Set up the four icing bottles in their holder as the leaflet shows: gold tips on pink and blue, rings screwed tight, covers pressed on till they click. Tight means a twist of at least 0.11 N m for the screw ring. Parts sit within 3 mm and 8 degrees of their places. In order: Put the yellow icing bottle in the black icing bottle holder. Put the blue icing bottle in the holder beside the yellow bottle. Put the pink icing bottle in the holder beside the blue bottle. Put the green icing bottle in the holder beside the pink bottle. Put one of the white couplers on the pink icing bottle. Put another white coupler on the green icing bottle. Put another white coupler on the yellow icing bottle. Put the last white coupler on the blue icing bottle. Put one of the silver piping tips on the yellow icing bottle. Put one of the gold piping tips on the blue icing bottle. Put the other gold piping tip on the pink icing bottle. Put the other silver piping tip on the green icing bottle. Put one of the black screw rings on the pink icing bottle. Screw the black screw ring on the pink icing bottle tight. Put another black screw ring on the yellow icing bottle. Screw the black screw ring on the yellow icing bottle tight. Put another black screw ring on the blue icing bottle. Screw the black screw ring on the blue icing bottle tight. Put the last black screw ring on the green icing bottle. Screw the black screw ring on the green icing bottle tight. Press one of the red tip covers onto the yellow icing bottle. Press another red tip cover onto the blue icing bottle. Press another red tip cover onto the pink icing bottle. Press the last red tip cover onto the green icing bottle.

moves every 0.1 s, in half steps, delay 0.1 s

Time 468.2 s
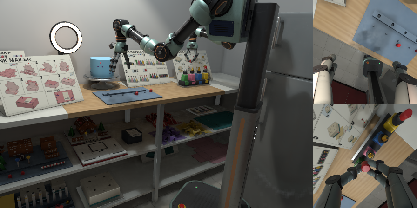C519 R580563730500600500595500469010t500485645i512514646m488511647e638518677 L456562591500600500554500584126t500575645i512426647m488426647e518530548

B496497481
B499499491
hold
hold
hold
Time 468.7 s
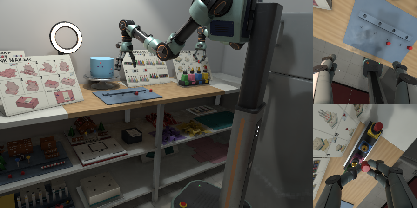C519 R594563732500600500593500463010t500485645i512514646m488511647e648518675 L462562601500600500559500581126t500575645i512426647m488426647e520530554

hold
hold
R507502503
R506508509500500498500 L499498496
R507514515497500494500
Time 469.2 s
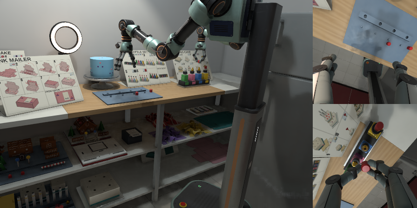C519 R594563732500600500593500463010t500485645i512514646m488511647e648517675 L461562601500600500559500581126t500575645i512426647m488426647e520530554

R508518519497500494500
R507516517499500494500
R506514509499500496500
R506508501
R504502497502500498500
